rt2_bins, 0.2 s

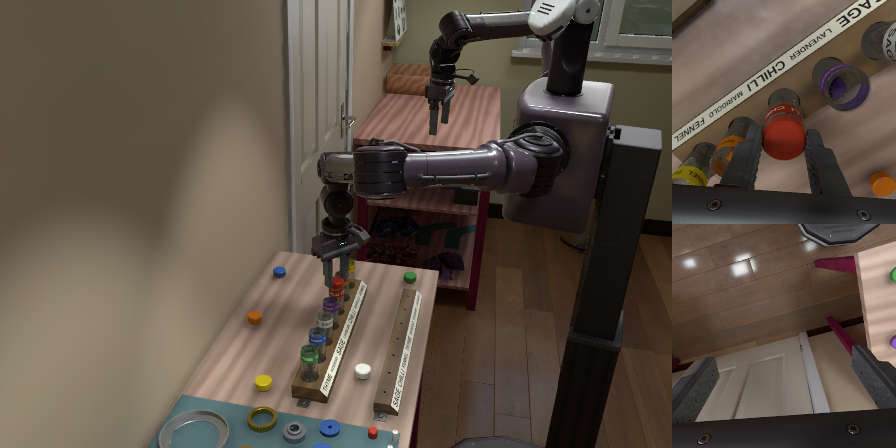R 396 -321 366, 0 0 -100, 0 100 0, 110. L 477 212 125, -1 1 -100, 48 88 0, 34. Base. Camera -45 1392 912, 36 -82 -44, -91 -41 1

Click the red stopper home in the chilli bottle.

0 129 129 128 128 128 128 0 132 126 134 133 139 128 202 128 128 128
